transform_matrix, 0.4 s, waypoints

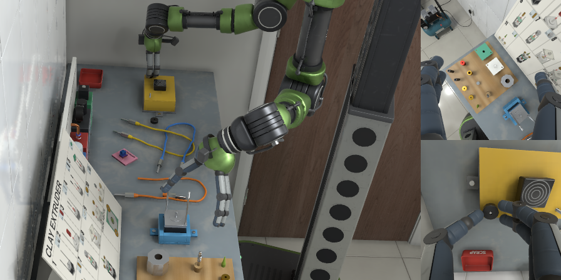R 567 -225 72, -2 4 -100, -42 91 5, 21, tips 0 -19 143, 12 18 145, -12 19 145. L 248 584 284, 23 51 -83, 91 -42 0, 126, tips 0 75 145, 12 -74 147, -12 -74 147. Base. Camera 91 1661 1281, 10 -79 -60, -97 -21 12
right matrix: -0.908 -0.418 -0.024 0.567 -0.419 0.907 0.041 -0.225 0.005 0.048 -0.999 0.072; gripper: 0.021; thumb: 0.000 -0.019 0.143; index: 0.012 0.018 0.145; middle: -0.012 0.019 0.145
left matrix: 0.350 0.907 0.234 0.248 0.753 -0.421 0.506 0.584 0.558 -0.001 -0.830 0.284; gripper: 0.126; thumb: 0.000 0.075 0.145; index: 0.012 -0.074 0.147; middle: -0.012 -0.074 0.147
base: 0.000 0.000 0.000

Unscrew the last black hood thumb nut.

right matrix: -0.783 0.622 0.017 0.566 0.622 0.782 0.028 -0.227 0.005 0.032 -0.999 0.073; gripper: 0.026; thumb: 0.000 -0.023 0.145; index: 0.012 0.022 0.146; middle: -0.012 0.022 0.146
left matrix: 0.349 0.907 0.234 0.249 0.752 -0.421 0.507 0.584 0.558 -0.001 -0.830 0.284
